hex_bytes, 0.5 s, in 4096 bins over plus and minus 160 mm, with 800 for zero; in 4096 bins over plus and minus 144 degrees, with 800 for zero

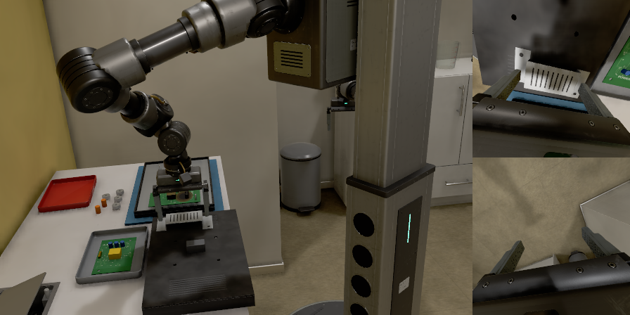R 399 620 1808, 0 100 0, -99 0 14, 110. L -174 584 1087, 0 100 0, -100 0 -10, 110. Base. Camera 645, -2 37 93, 100 6 0

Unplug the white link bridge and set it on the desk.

8008008008008008000007FF8037767FE7FE7FD000800800800
